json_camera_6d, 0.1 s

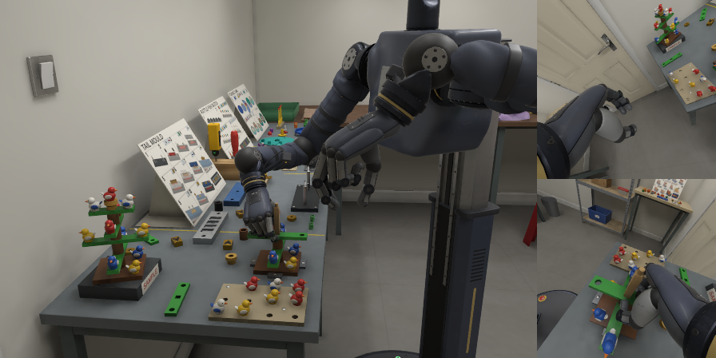R 24 150 1148, 41 88 23, -14 31 -94, 12, tips 18 28 107, 17 65 108, 6 45 62, -10 43 56, -22 42 51. L 119 28 682, 4 95 31, 100 -4 -1, 28, tips 14 -25 125, 23 -68 125, 6 -68 125, -10 -40 66, -21 -39 60. Base. Camera 1374, -3 -95 -31
{"right": {"position": [0.024, 0.150, 1.148], "rotation": [0.902, -0.349, -0.253, -0.143, 0.311, -0.939], "gripper": 0.012, "thumb": [0.018, 0.028, 0.107], "index": [0.017, 0.065, 0.108], "middle": [0.006, 0.045, 0.062], "ring": [-0.010, 0.043, 0.056], "little": [-0.022, 0.042, 0.051]}, "left": {"position": [0.119, 0.028, 0.682], "rotation": [-0.006, -0.313, 0.950, 0.999, -0.036, -0.006], "gripper": 0.028, "thumb": [0.014, -0.025, 0.125], "index": [0.023, -0.068, 0.125], "middle": [0.006, -0.068, 0.125], "ring": [-0.010, -0.040, 0.066], "little": [-0.021, -0.039, 0.060]}, "base": [0.000, 0.000, 0.000]}

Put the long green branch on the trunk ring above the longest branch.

{"right": {"position": [0.024, 0.152, 1.148], "rotation": [0.902, -0.348, -0.254, -0.145, 0.311, -0.939], "gripper": 0.000, "thumb": [0.017, 0.033, 0.104], "index": [0.019, 0.057, 0.105], "middle": [0.006, 0.045, 0.062], "ring": [-0.010, 0.043, 0.056], "little": [-0.022, 0.042, 0.051]}, "left": {"position": [0.119, 0.028, 0.682], "rotation": [-0.006, -0.313, 0.950, 0.999, -0.035, -0.006], "gripper": 0.028, "thumb": [0.015, -0.025, 0.125], "index": [0.024, -0.068, 0.126], "middle": [0.006, -0.067, 0.125], "ring": [-0.010, -0.040, 0.066], "little": [-0.022, -0.039, 0.059]}, "base": [0.000, 0.000, 0.000]}
